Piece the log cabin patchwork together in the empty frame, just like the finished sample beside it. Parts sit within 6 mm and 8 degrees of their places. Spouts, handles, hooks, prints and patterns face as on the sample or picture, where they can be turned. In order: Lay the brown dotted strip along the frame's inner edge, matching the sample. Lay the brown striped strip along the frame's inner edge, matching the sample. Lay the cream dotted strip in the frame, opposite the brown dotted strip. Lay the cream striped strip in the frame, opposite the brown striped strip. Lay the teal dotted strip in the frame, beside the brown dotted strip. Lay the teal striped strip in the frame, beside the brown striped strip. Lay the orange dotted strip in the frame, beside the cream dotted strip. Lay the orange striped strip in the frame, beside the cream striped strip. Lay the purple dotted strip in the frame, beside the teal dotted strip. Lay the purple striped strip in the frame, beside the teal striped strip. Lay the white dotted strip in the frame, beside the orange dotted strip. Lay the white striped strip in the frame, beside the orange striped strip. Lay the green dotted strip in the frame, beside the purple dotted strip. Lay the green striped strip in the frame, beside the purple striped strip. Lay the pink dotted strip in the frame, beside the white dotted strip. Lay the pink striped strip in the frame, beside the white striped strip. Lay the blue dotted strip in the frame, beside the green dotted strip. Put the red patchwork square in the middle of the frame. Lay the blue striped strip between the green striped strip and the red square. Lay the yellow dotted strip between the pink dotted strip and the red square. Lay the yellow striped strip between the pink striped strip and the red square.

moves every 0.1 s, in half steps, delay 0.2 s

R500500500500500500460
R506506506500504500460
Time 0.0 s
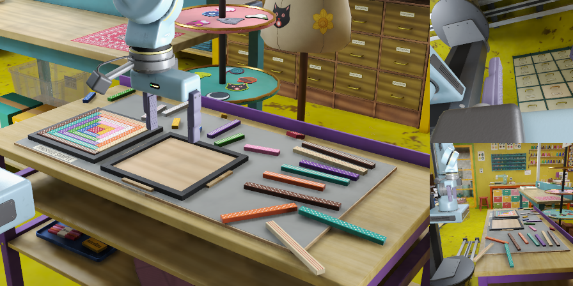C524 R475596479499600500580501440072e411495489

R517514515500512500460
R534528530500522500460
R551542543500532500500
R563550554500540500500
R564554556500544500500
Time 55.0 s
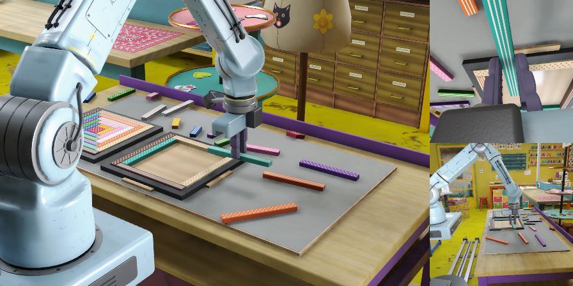C524 R505642553502600499444500417015e464523528

R398502499
R402506500500504498500
R410514500498504498500
R428518499498502500500
R450516499500502500500
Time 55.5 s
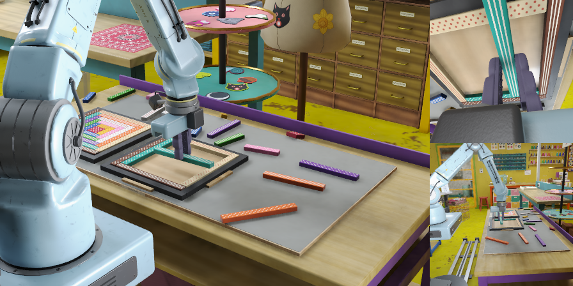C524 R477643553504600497440500420015e445520530

R472510500
R488504501
hold
hold
R502498496
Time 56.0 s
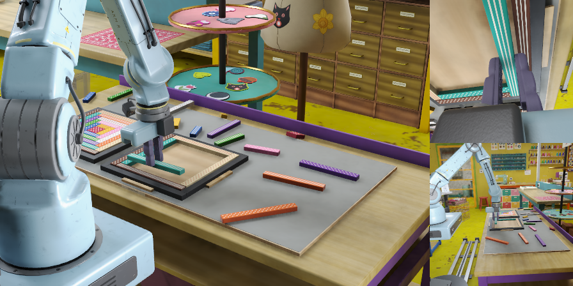C524 R467646553504600497439500420015e441520531

R502498494
R500510496500498498500
R500522500
R500520500
R500508502
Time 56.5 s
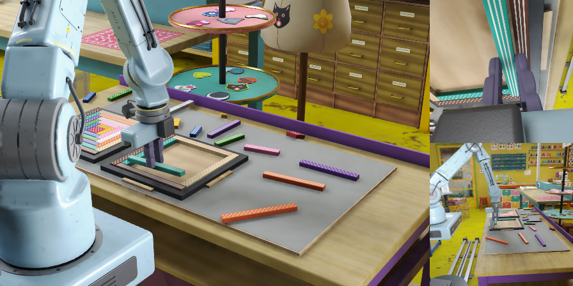C524 R467648552505600497440500420015e442522532

R496502502
R496502502500500502500
R498504500504500504500
R500506500505500508500
R500506500504500506500
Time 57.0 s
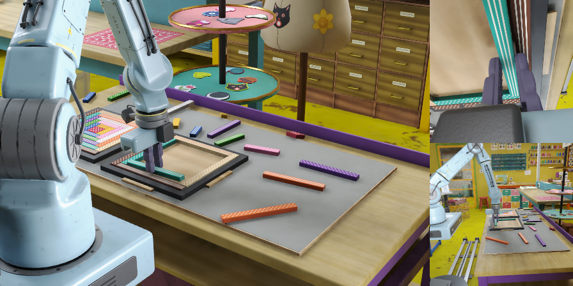C524 R467650552503600498440501420015e445522532

R500502498
hold
R500500498
hold
hold
hold
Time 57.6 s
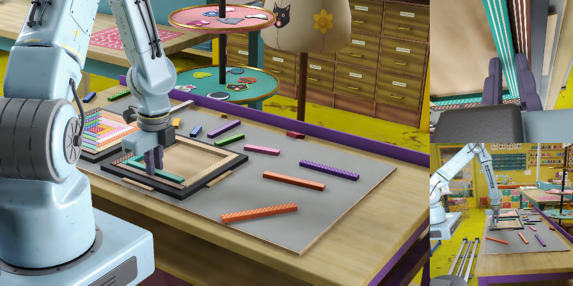C524 R467651552500600500440500420015e449522532

R500500500502500500510
R502500502502500500509
hold
hold
hold
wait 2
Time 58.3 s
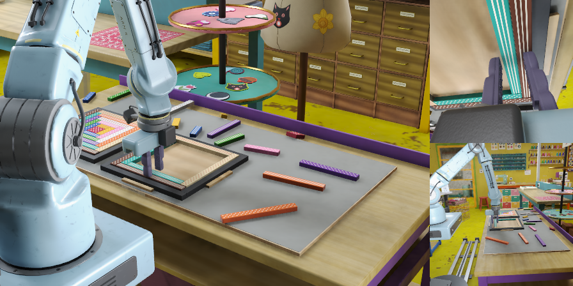C524 R467651552500600501440501420024e450522531

R500484500
R502472498
R513474489500492500500
R530484478498484500500
R553490461498474500500
R570492446500462500500
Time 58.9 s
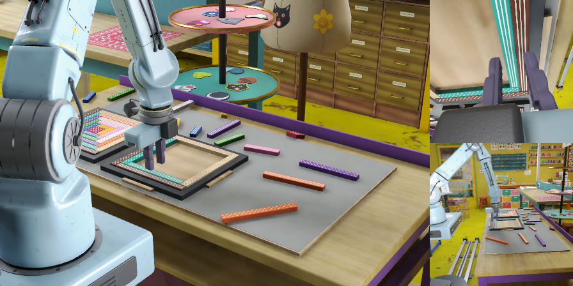C524 R470646549500600500445500417024e450518528

R580496439500456500500
R582498437498456500500
R584500437498456500500
R584500435498454500500
R582500435500454500500
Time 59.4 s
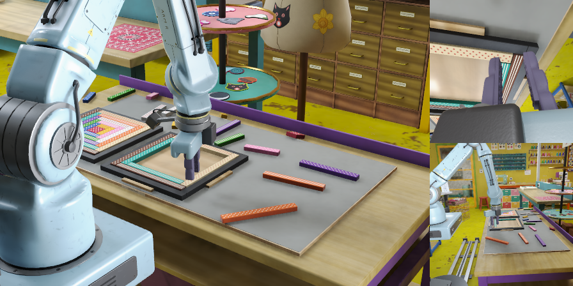C524 R492645534500600500482500402024e472516516

R582502437500456500500
R576508443498460500500
R568512448498464500500
R551512461500474500500
R534508476500484500500
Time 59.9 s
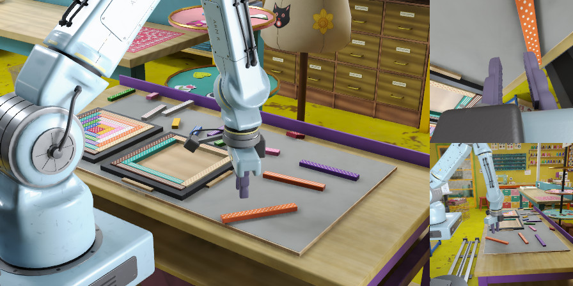C524 R513646518499600499522500402024e491518502

R515504489500492500500
hold
R500500500
hold
hold
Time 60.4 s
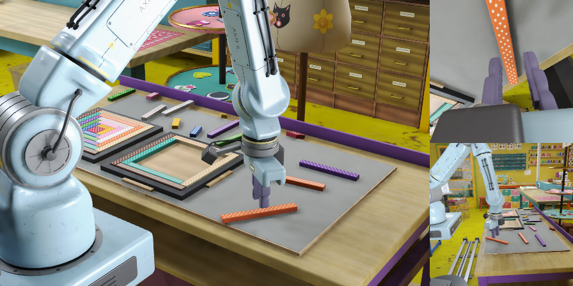C524 R518647514499600500530500404024e495519499

R500506502
R500514504
R500522504
R498526502
R498520502
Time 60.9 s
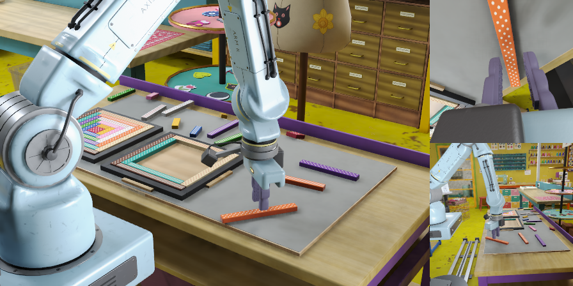C524 R517650515499600500529500404024e497521500

R500512500
hold
hold
R500500500
hold
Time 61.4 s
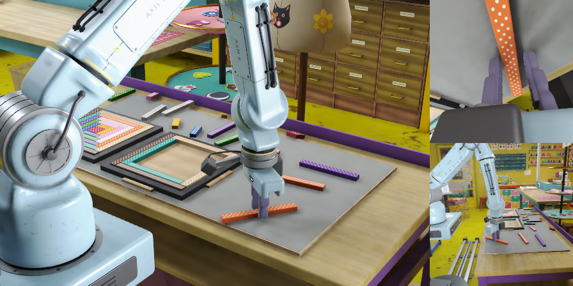C524 R517653515499600500529500404024e498524501

R500500500500498500476
hold
hold
hold
hold
hold
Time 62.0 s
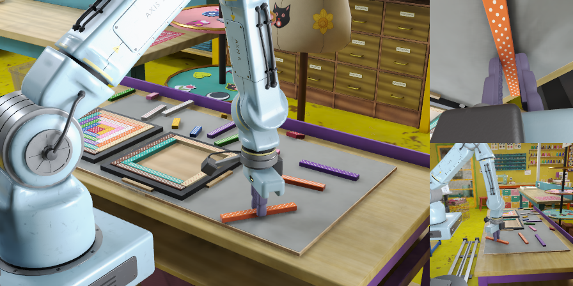C524 R517653515499600500530500405016e498524501

R500498500
R500484500
R500468502
R493464512500496500500
R484466525500490500500
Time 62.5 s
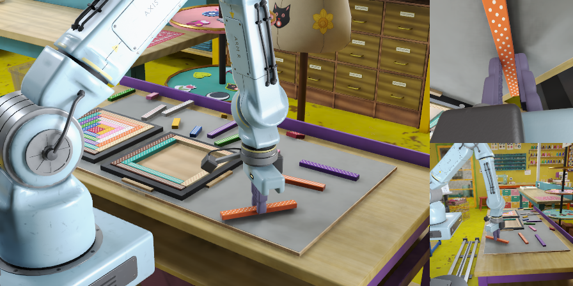C524 R517650515499600500530500405015e496521500

R469468550502480498500
R455470571502472498500e458482521
R448482587502466498500e458492533
R444496590502464498500
R442502594502462498500
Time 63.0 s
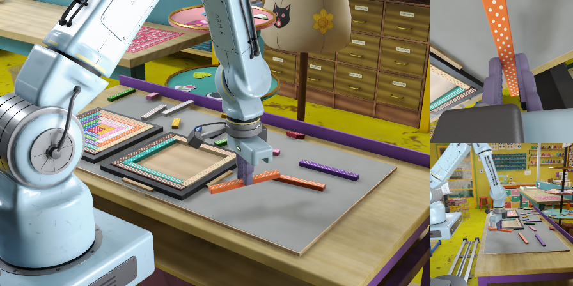C524 R508642530500600501549501413015e486516505

R444502592504464496500
R446510585504466496500
R453516575502470498500
R466516558500478498500
R478512537502486498500
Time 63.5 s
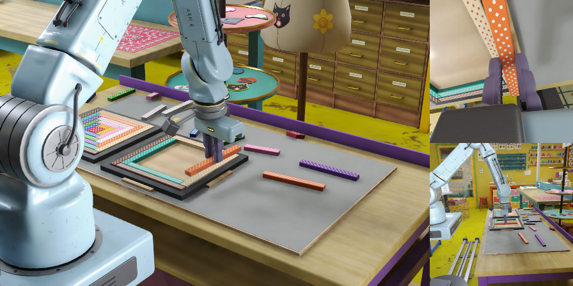C524 R493644554502600504575501434015e476520518

R489506515
R498502506500498500500
hold
hold
hold
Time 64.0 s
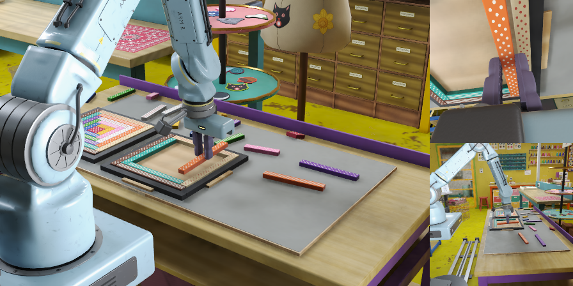C524 R490646559503600504579501439015e474522522

hold
R500500498
R500502496498498498500
R502512496
R500522500
R500520500
R498512500
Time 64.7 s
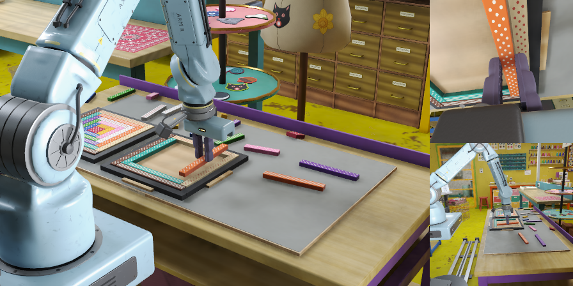C524 R490648558503600504580499440015e474524524

R498504498
R498502498500500502500
R498502498496500504500
R500504500494500506500
R502506500494500504500
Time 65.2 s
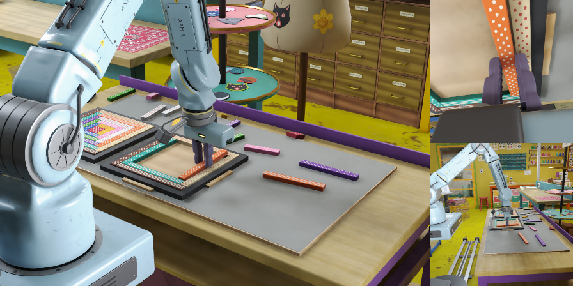C524 R490650558502600502580500440015e475525524

R504504500496500502500
R502502500
R502500498
R502500498
hold
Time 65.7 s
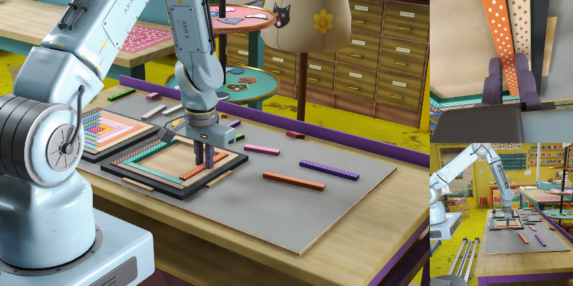C524 R490651558500600499580499440015e476526525

hold
R500500500500500500510
R498500502
hold
hold
hold
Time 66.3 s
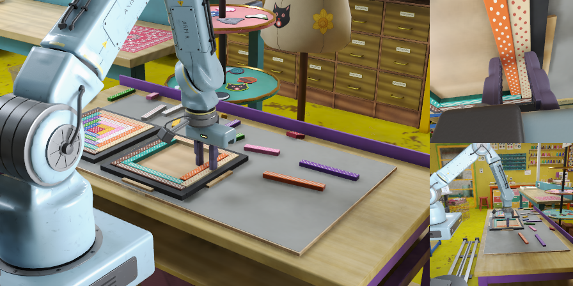C524 R490651558500600499580500440025e476526525

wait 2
R500484500
R502470498500502500500
R514474495500514500500
R535484492500528500500
R561490486500550500500
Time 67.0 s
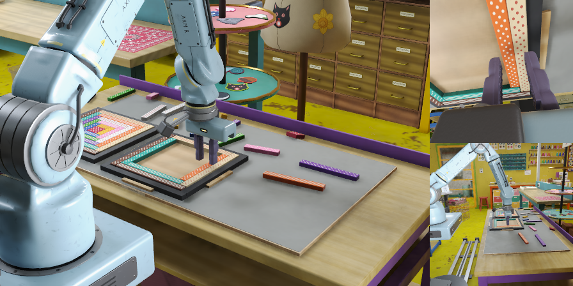C524 R491646558500600499577499436025e475523522

R584490479500570500500
R596494476500578500500
R602498477500582500500
R602502477502584500500
R596504476502582500500
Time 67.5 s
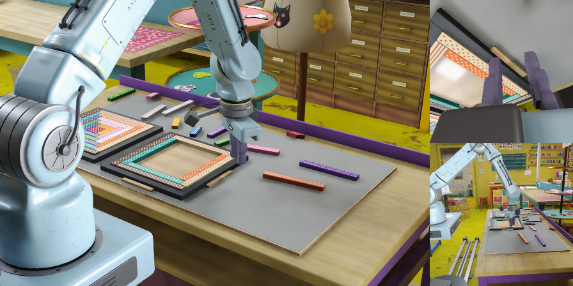C524 R514644553500600499523499403025e483526519

R592506478500576500500
R579510481500566500500
R559512486500548500500
R539508489500530500500
R518504495500516498500
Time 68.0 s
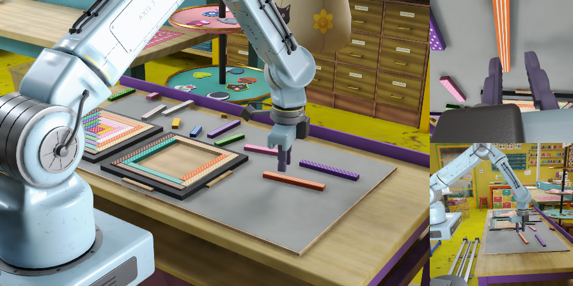C524 R536647547499600499459499409025e491534520

hold
hold
R500500500
R500502500
R500508502
R500514502
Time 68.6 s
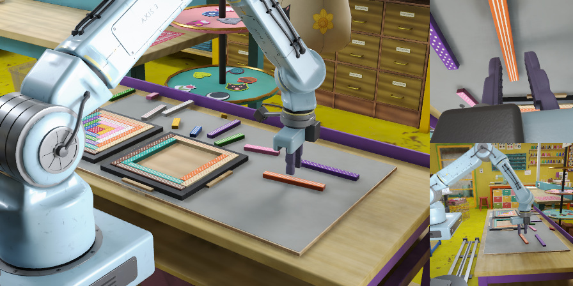C524 R539647547500600499453499412025e492535520

R500522502
R500526502500500502500
R500522502
R500512500
R500506500
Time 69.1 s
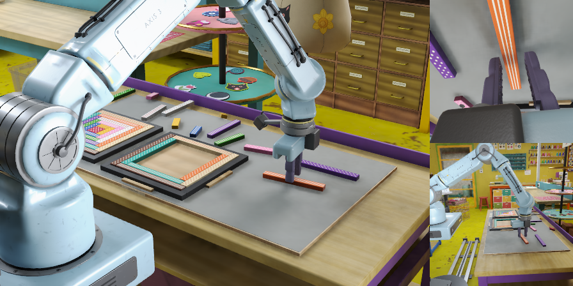C524 R539653547499600499453499412025e494539522

hold
hold
hold
R500498500500500500475
hold
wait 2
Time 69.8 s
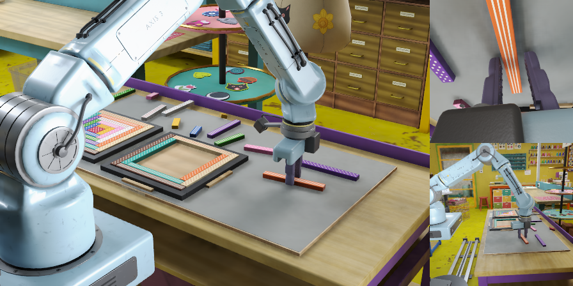C524 R539653547499600499453499412023e494539522

hold
hold
R500492500
R500476500
R494466504
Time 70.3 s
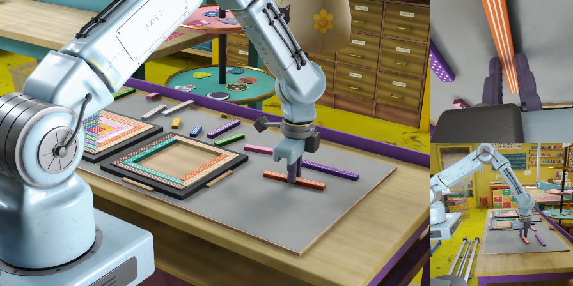C524 R539653547499600499453499412015e494539522

R483466511
R466468524502504500500
R443468540502506502500
R426476553502506502500e451476519
R416490561502506502500e450486525
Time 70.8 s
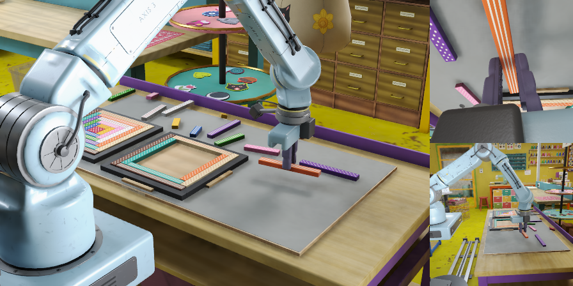C524 R533644551499600500451500413015e486532522

R412498564502508504500
R410500564502508504500
R412500562502508502500
R414502562502508502500
R416508561502506504500
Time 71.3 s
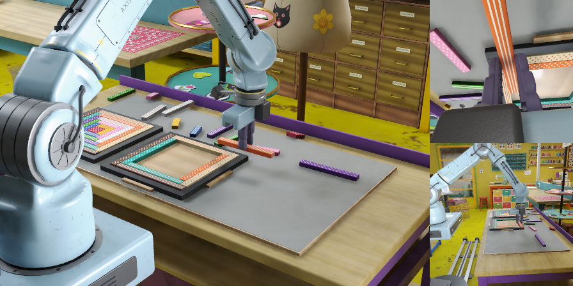C524 R510642568496600502445499416015e471530530

R424514555502506504500
R439518544
R458514531502504500500
R477508517
R489504507500500502500
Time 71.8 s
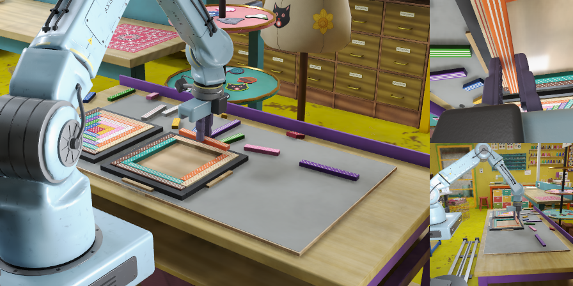C524 R490645582494600503440499420015e459533538

hold
R502500498500500500500
hold
hold
R500500498494500496500
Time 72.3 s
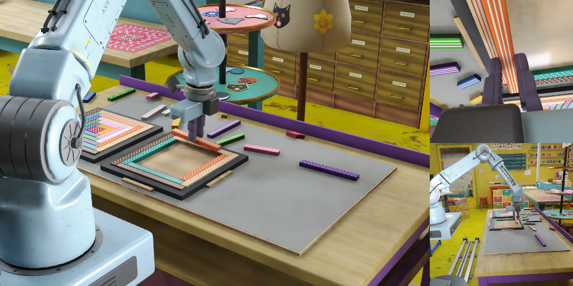C524 R488646583494600503440499420015e459534538

R500500498489500491500
R500500498487500489500
R502500498489500487500
R500512498493500491500
R500522500
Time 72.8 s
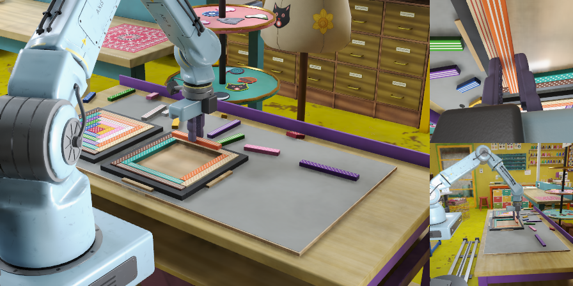C524 R488646583500600496440497420015e452536541

R502518500
R498508502
R496504502
R498504502500500502500
R498504502504500506500
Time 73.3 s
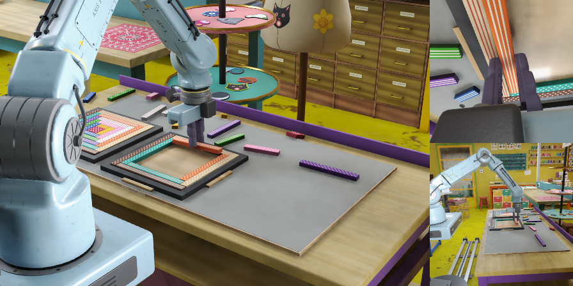C524 R488650583503600494440497420015e451539543

R500506500507500509500
R502504500
R502502500502500502500
R502502500
R504502502
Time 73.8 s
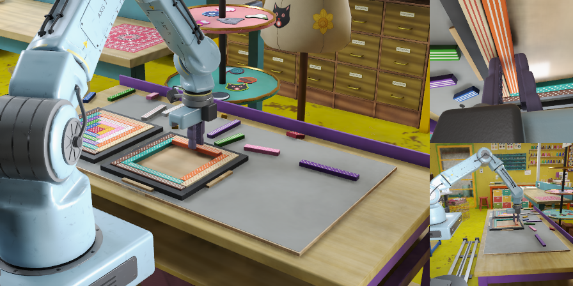C524 R488651583499600497440497420015e455538542

R502500502
hold
R500498500502500500500
hold
hold
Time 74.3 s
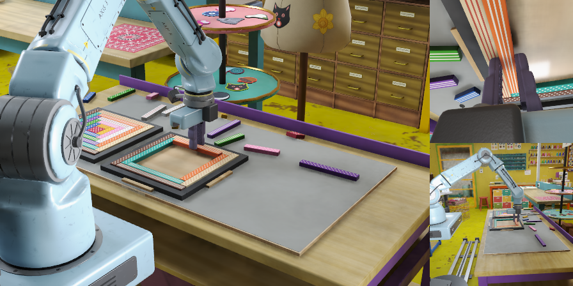C524 R488651583498600497439496421015e456538542

R502502500500500500510
hold
R500500502
hold
hold
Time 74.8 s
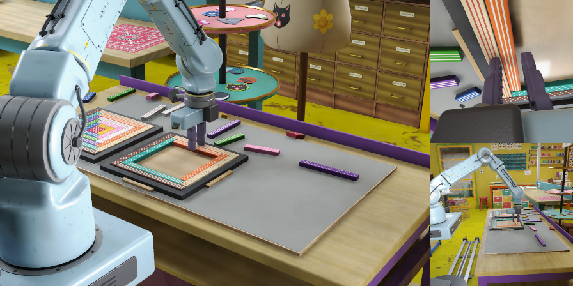C524 R488651583498600498439497421025e456539542

hold
R500484500
R504470498
R516474493
R535486488
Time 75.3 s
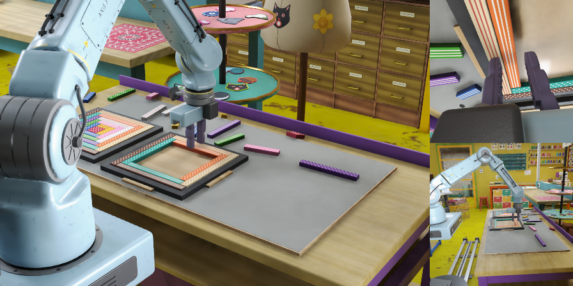C524 R489648583498600498440497420025e455536541

R562490478500498500500
R584490470
R599494464500498500500
R601500465500498500500
R601500465
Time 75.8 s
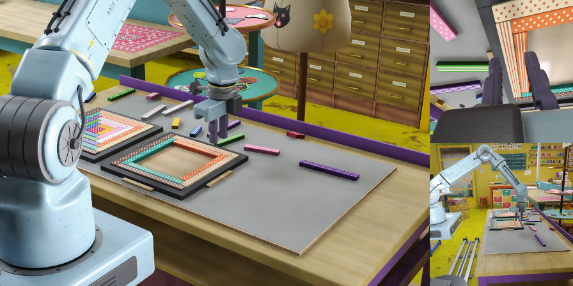C524 R507645577498600498440497420025e467536537

R599500464502498498500
R601500465
R601500463500498498500
R599500464
R597502464500498500500
